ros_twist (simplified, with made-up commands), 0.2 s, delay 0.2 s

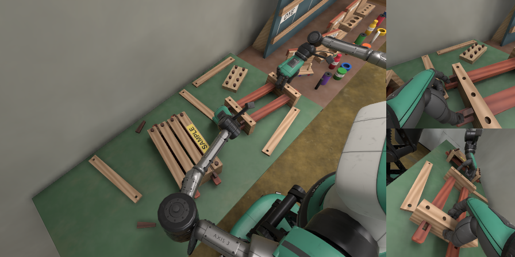R 469 -412 69, 1 6 -100, 17 98 6, 22, tips 15 26 124, 23 63 126, 6 64 125, -10 43 56, -22 41 51. L 522 -111 60, -9 -50 -86, -99 17 0, 55, tips 15 1 124, 15 -94 125, 6 -43 74, -10 -40 66, -21 -39 59. Base. Camera 227 330 828, 42 -32 -85, -68 -73 -6

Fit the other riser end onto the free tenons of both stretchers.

right_twist: {linear: {x: 0.001, y: 0.008, z: 0.000}, angular: {x: 0.00, y: 0.00, z: 0.00}}
right_gripper: {position: 0.007}
right_thumb: {thumb_x: 0.000, thumb_y: 0.000, thumb_z: 0.000}
right_index: {index_x: 0.000, index_y: 0.000, index_z: 0.000}
right_middle: {middle_x: 0.000, middle_y: 0.005, middle_z: 0.003}
right_ring: {ring_x: 0.000, ring_y: 0.000, ring_z: 0.000}
right_little: {little_x: 0.000, little_y: 0.000, little_z: 0.000}
left_twist: {linear: {x: 0.000, y: 0.000, z: 0.000}, angular: {x: 0.00, y: 0.00, z: 0.00}}
left_gripper: {position: 0.052}
left_thumb: {thumb_x: 0.000, thumb_y: 0.000, thumb_z: 0.000}
left_index: {index_x: 0.000, index_y: 0.000, index_z: 0.000}
left_middle: {middle_x: 0.000, middle_y: 0.000, middle_z: 0.000}
left_ring: {ring_x: 0.000, ring_y: 0.000, ring_z: 0.000}
left_little: {little_x: 0.000, little_y: 0.000, little_z: 0.000}
cmd_vel: {linear: {x: 0.000, y: 0.000}, angular: {z: 0.00}}
